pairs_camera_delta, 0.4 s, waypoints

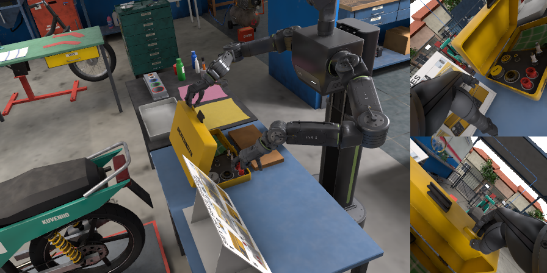R -54 -140 1507, -25 88 39, -84 0 -54, 12, tips 13 27 104, 20 52 105, 5 52 105, -8 34 55, -18 33 50. L 159 119 1280, 3 81 58, 100 3 -9, 81, tips 12 11 103, 20 -89 104, 6 -89 105, -8 -34 55, -18 -33 50. Base. Camera 993, -12 -81 -57

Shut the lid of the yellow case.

R: position x=+61 y=+10 z=+30 rotation rx=-8.0 ry=-7.9 rz=+11.9 grip=+1 thumb thumb_x=+0 thumb_y=+0 thumb_z=+0 index index_x=+0 index_y=+1 index_z=+0 middle middle_x=+0 middle_y=+0 middle_z=+0 ring ring_x=+0 ring_y=+0 ring_z=+1 little little_x=+0 little_y=-1 little_z=+0 | L: position x=+0 y=+0 z=+0 thumb thumb_x=+0 thumb_y=+0 thumb_z=+0 index index_x=+0 index_y=+0 index_z=+0 middle middle_x=+0 middle_y=+0 middle_z=+0 little little_x=+0 little_y=+0 little_z=+0 | base forward=+0 left=+0 turn_left=+0.0
